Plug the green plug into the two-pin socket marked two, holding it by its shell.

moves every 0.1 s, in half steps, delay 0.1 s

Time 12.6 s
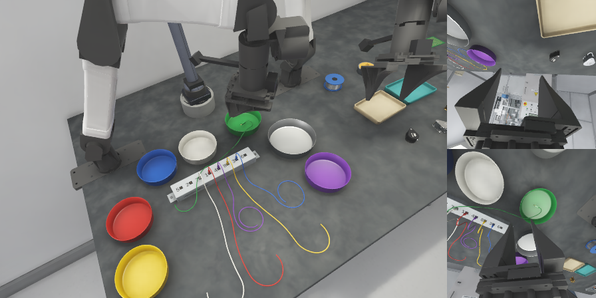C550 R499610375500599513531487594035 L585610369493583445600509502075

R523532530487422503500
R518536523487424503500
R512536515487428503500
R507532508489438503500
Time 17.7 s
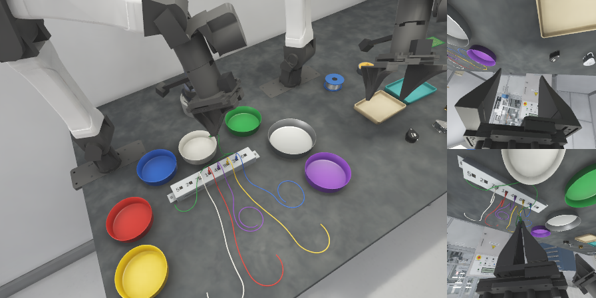C550 R487606350537589474545507589004 L585610369493583445600509502075

R467508433494546472500
R465514432494548472500
R466522431496548473500
R467532433496546473500
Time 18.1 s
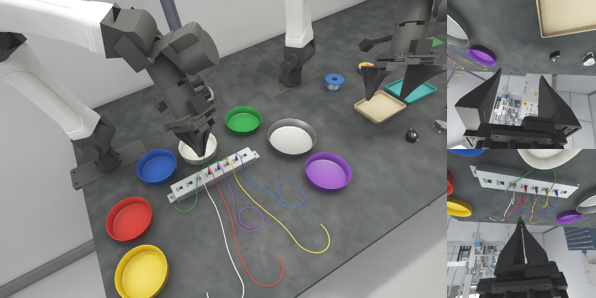C550 R480608337541581458572500570004 L585610369493583445600509502075

R472544441494542477500
R476552454496534482500
R486550470497522487500
R491542482497512492500
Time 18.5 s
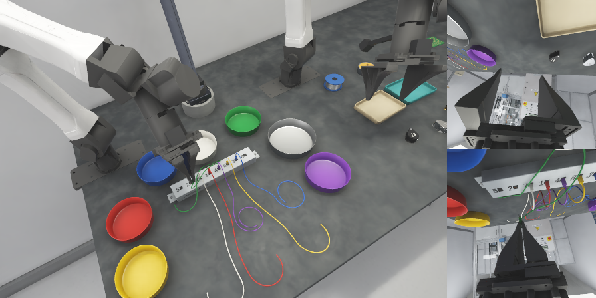C550 R475617326539574445587490549004 L585610369493583445600509502075

R497526492
hold
hold
hold
hold
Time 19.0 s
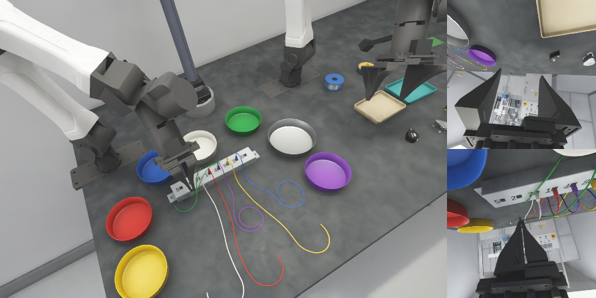C550 R475621325540572444588488547004 L585610369493583445600509502075

R494512495499504502500
R489524494501506503500
R488532496500504504500
R492532498
R496526498499504502500
